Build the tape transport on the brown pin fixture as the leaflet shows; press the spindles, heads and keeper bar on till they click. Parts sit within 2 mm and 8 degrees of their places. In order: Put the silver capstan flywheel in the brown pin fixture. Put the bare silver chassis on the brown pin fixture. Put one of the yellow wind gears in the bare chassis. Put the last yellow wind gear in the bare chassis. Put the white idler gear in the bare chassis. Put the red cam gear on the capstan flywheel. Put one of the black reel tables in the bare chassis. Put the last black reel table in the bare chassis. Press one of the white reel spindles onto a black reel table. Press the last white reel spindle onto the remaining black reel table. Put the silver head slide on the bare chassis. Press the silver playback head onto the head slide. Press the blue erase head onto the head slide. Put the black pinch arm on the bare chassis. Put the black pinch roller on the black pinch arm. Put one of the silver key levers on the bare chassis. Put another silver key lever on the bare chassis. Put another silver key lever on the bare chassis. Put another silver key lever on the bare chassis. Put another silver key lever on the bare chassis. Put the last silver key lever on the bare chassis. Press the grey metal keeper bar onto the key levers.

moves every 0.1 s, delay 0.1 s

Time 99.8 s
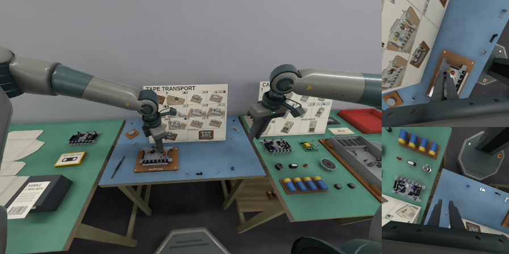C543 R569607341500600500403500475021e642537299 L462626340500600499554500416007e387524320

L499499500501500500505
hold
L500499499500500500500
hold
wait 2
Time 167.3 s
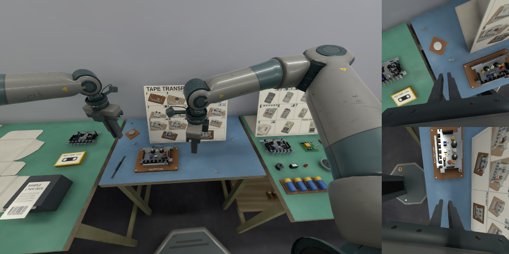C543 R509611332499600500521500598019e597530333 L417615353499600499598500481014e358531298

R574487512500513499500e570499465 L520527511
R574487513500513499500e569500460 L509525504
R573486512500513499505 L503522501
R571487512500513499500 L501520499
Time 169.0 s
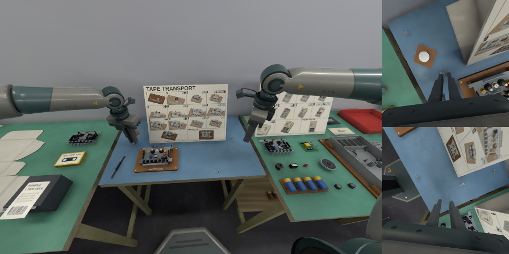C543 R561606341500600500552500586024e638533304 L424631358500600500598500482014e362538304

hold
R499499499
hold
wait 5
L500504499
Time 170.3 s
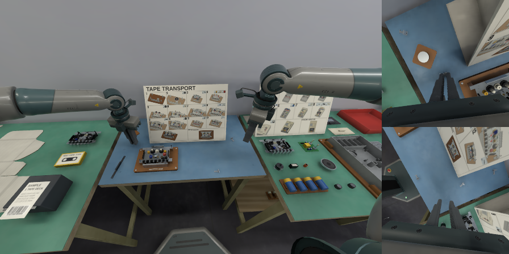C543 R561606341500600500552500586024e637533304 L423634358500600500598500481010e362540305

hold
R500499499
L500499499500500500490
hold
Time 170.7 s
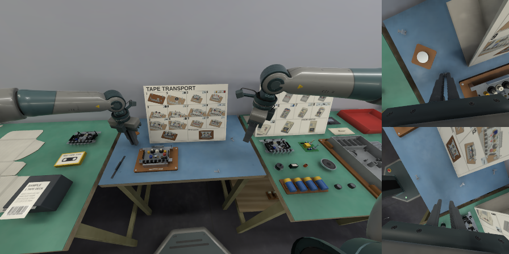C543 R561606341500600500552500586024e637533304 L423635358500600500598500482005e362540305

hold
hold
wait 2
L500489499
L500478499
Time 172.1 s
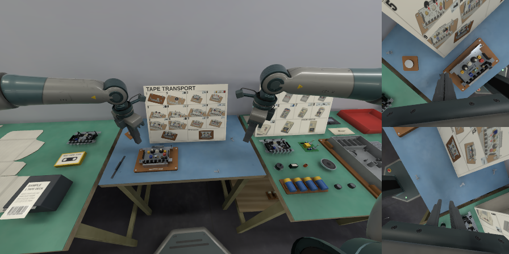C543 R561606341500600500552500586024e637533304 L437619346500600501580501440001e364532305

L544499463499542499500e523495519
L544499463499541499500
R500499499 L542499465499539499500
L540499467500537500500
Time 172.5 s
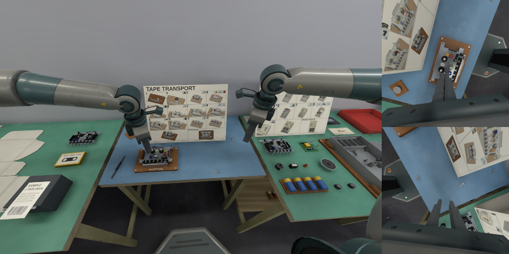C543 R561606341500600500552500586024e637533304 L454619332500600500536500407001e374530314

L532502473500530500500
L523505479500522499500
L513510488499513499500
L505512494
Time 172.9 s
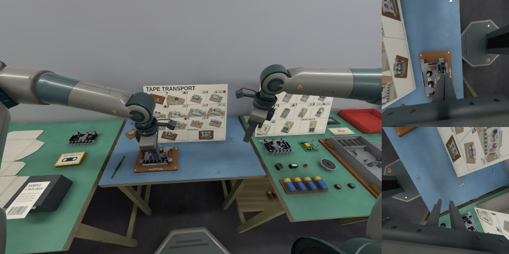C543 R561606341500600500552500586024e637533304 L463621324500600500506500400001e382531319

L501510498
hold
hold
hold
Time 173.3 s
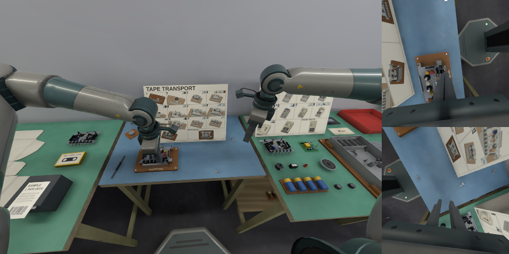C543 R561606341500600500552500586024e637533304 L464623324500600500505500400001e382533320

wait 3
L499500499
L499501498e501498500
L499502498
L500503499
L500504499
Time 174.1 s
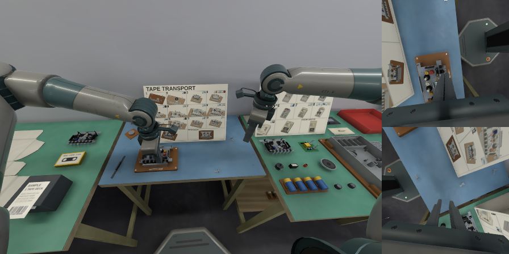C543 R561606341500600500552500586024e637533304 L464624324500600500505500400001e382532320

L500504499
L499504499
L499504499
L499503499
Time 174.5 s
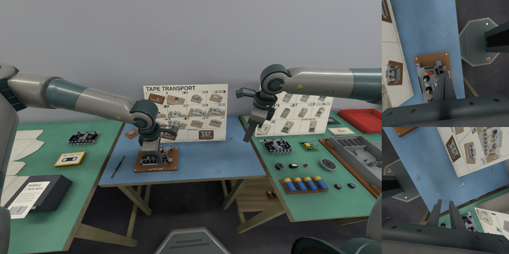C543 R561606341500600500552500586024e637533304 L464626324500600500505500400001e383534320

hold
hold
L500500499
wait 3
L499499499500500500510
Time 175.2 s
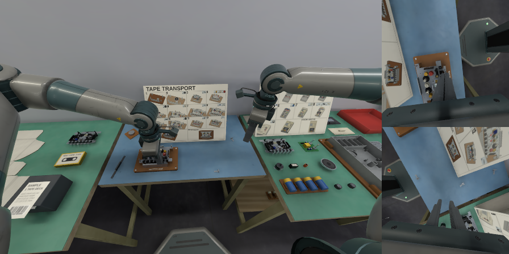C543 R561606341500600500552500586024e637533304 L464626324500600500505500400001e383534320

L499499499500500500507
hold
hold
hold
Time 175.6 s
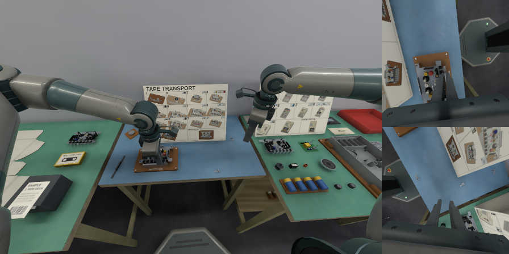C543 R561606341500600500552500586024e637533304 L464626324500600500505499400006e383534320

hold
R498502511502500503500 L499488499
R496506525504500506500 L497477502501499499503
R494512544507500510500 L486474516501494497500
R493516557509500513500 L474480532501488494500
R491517566511500515500e501520503 L462489546501483491500e456506468
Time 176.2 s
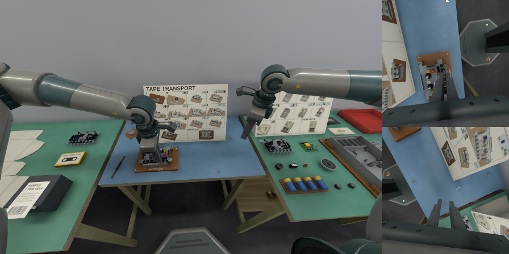C543 R560609351492600505552500586024e638538305 L461620327502600500508500400007e376531316

R491517567512500515500e499519504 L457495554502480489506e455512466
R492514560511501514500 L454498557503479489500e461514468
R494512549509501512500 L454500558504479490500e466517471
R495509543508500510500 L454499558505479490500e473515475
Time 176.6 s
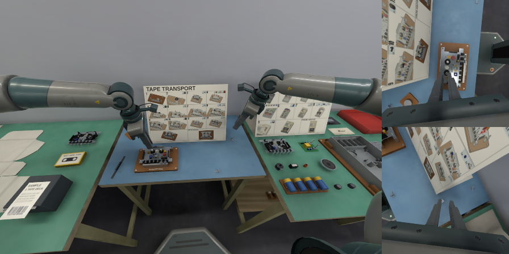C543 R558615371478596515552498586024e638542306 L449618343513599503529499404013e365534307

R495507541508500509500 L453500558506479490500e478516479
R494505546509500510500 L453499559507478491500e483513483
R493504550509500512500 L452500559507478491500e487512486
R494503550509500512500 L453499560508478492500
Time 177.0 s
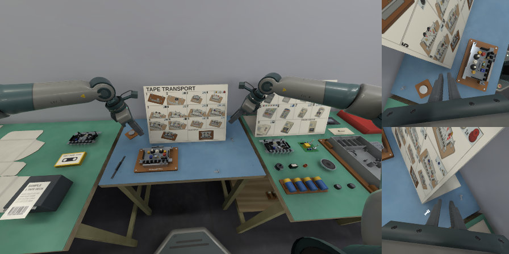C543 R556618389465590525552497585024e635549309 L432619367524596514555499416013e355541297

R495503544508501510500 L453499560509479492500
R496508534507501508500 L453498559509479493500
R497513525505501506500 L455501556509480493500
R498519515 L463508546508483495500
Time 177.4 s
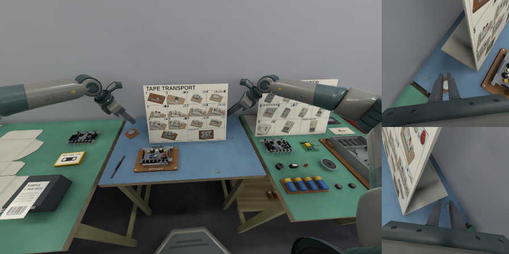C543 R555619402456584531553496585024e633553311 L417618385527592527572499430013e353543295

R499520507502500502500 L474516533506488497500
R499520502 L486520519504493499500
R500518499 L495521508
R500512499 L500520502
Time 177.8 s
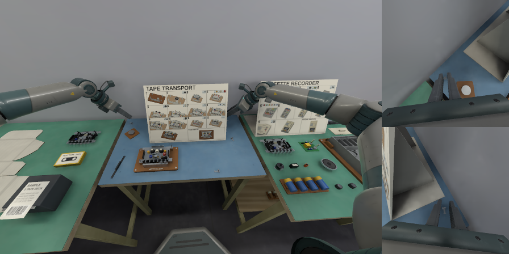C544 R554627406453582534553496585024e632559312 L406623399527589538582500443013e354549297

L501519499
L500512499
hold
L500500499
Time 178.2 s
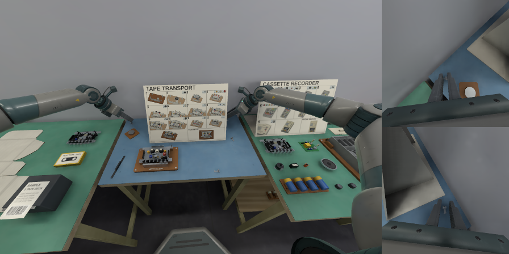C543 R554630406453582534553495585024e631559312 L406629400526588539583500444013e354551297

hold
L501499499
hold
hold
hold
L501498499
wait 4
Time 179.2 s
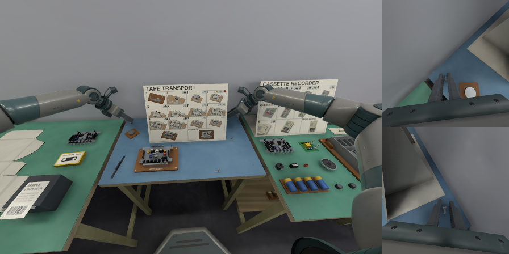C543 R554629406453582534553495585024e631559312 L406629400526588539583500444013e354551297

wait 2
R501503499
R501508499500500500497
R501511499e496503503
R501510499
R501506499
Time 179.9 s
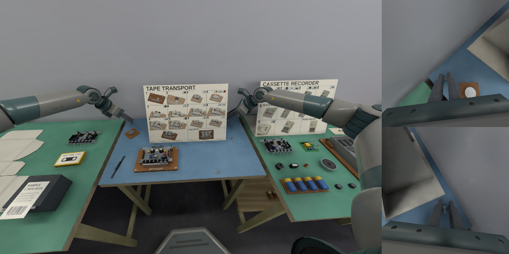C543 R554632406453582534553495585021e631560313 L406629400526588539583500444013e354551297

hold
hold
R500499499500500500497
hold
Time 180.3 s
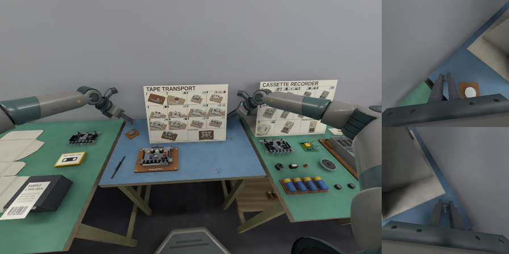C543 R555634406453582534553495585021e631561313 L406630400526588539583500444013e354552297

R500499499500500500497
hold
R500499499500500500497
hold
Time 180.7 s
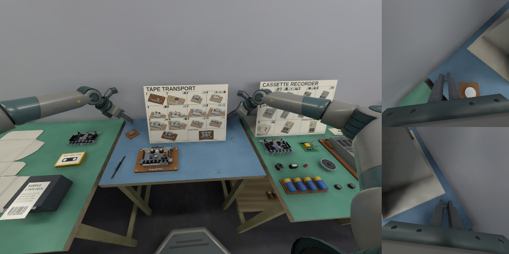C543 R555634406453582534553496585015e631561313 L406630400526588539583500444013e354552297

R500499499500500500497
hold
hold
hold
R500487499
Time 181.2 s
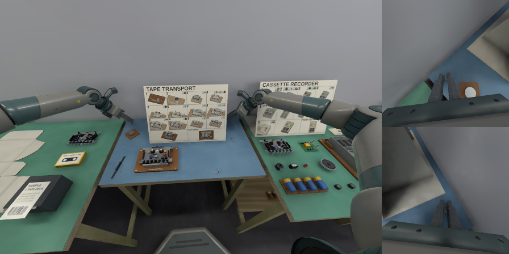C543 R555634406453582534553496585011e631561313 L406630400526588539583500444013e354552297

R500476497
R500469492
R501472485
R501480479
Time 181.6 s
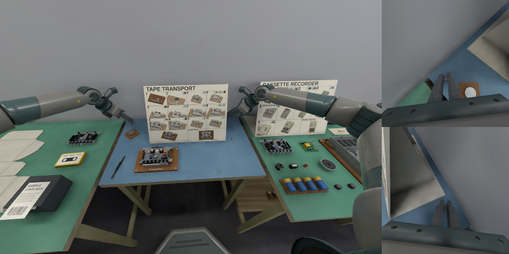C543 R555626404453582534553495585011e633557311 L406630400526588539583500444013e355552297

R501489474
R502495466
R503498456500500500500
R504499443
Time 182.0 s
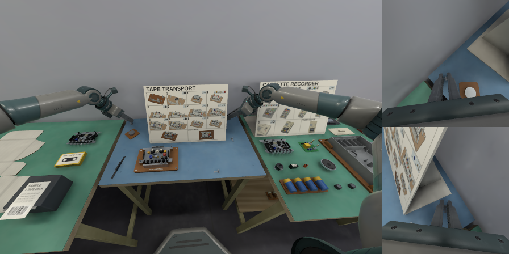C544 R555623393453582534553495585011e639556304 L406630400526588539583500444013e355552297

R503499433e528494464
R499499428500497500500
R491499431500493500500
R473499440499482500500
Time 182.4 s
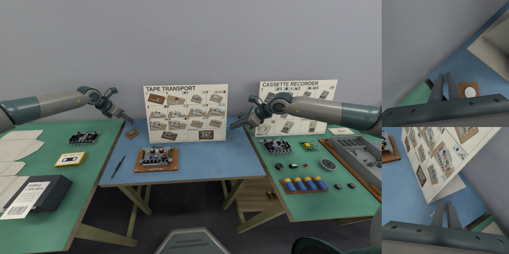C543 R555623371453582534551494586011e649554291 L406630400526588539583500444013e354552298

R453500451499472500500 L500500499
R436500463499463500500
R427500472499457500500e459504555
R423499476499455500500e447506563
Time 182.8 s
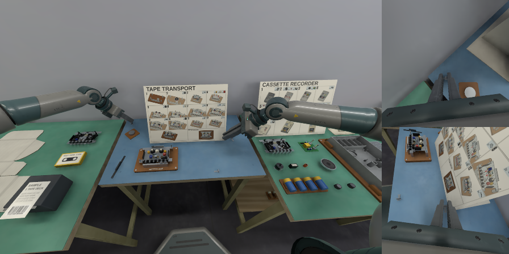C543 R536624357444582513515494599011e643555300 L406630400526588539583500444013e354552298

R424499478499455501500e439506564
R430502479500458501500
R441506482500464501500
R460513487500475501500
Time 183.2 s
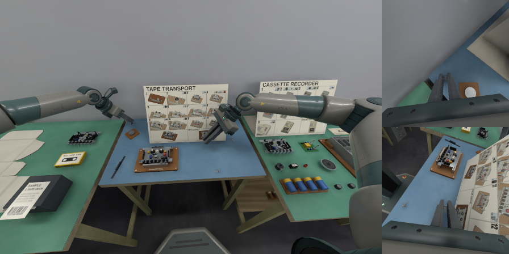C543 R511625350445582483465495593011e623558320 L407630400526588539583500444013e355552297

R478519492500486501500
R492521496
R498520498
R501515499
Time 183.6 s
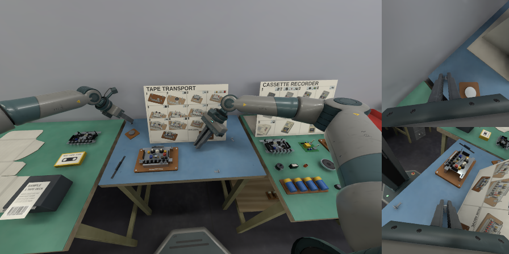C543 R505631348447581476453495588011e616563325 L407630400526588539583500444013e355552297

R501510499
hold
hold
hold
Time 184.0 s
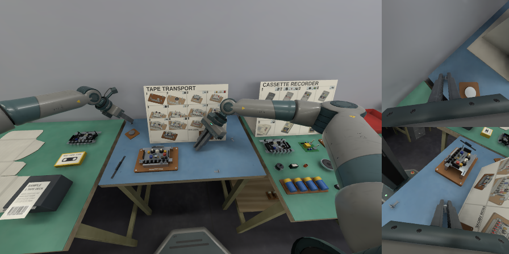C543 R505634348447581477453495588011e616565325 L407630400526588539583500444013e355552297

hold
hold
R501499499500500499509
hold
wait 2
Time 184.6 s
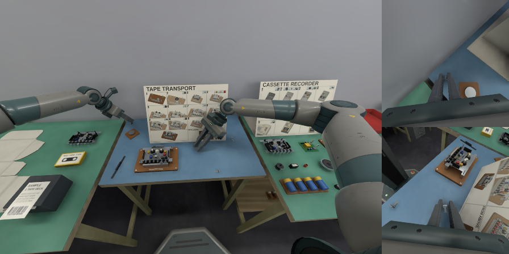C543 R506634348448582477453495588020e615564325 L407630400526588539583500444013e355552297

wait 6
R501488499
R501476499
R499464498501502500500
R497461495501506498500e503470501
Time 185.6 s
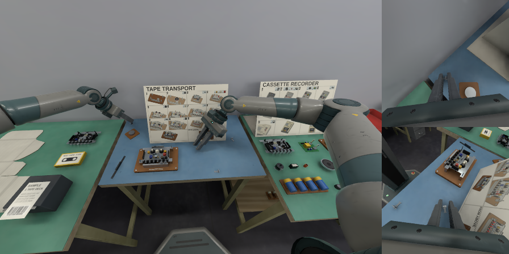C543 R506628348448582477454495589020e616561325 L407630400526588539583500444013e355552297

R492467489502514494500e498459503 Le502500503
R488476482503522490500
R486485478503527487497
R486492477502530486500
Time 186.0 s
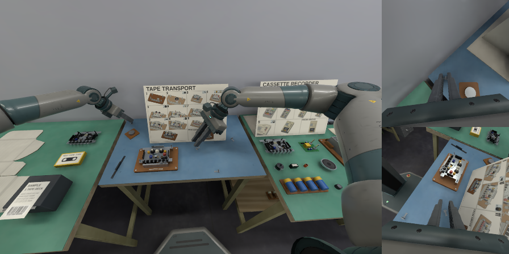C543 R502619343453588491474496596017e615546326 L407630400526588539583500444013e355551297

R488496479501532485500
R491498484499534484500
R497499492498537483500
R504499503496539483500e454475515
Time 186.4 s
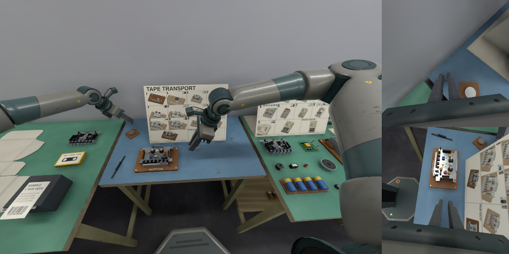C543 R498618338467594505508498600017e606537330 L407630400526588539583500444013e355551297

R511500514494540483497e460478511
R518501524492539484500e468485508
R522505528490536485500e476493506
R519511526491529489500
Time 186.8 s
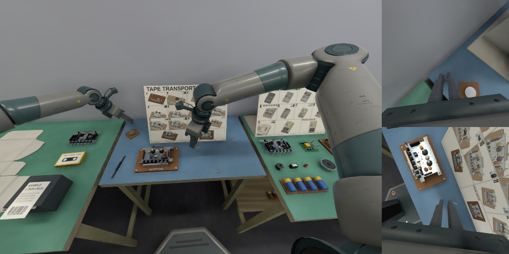C543 R502619343490599507552500585014e592529335 L407630400526588539583500444013e355551297

R514518519493522492500
R508521510
R504521504499506498500
R502520500
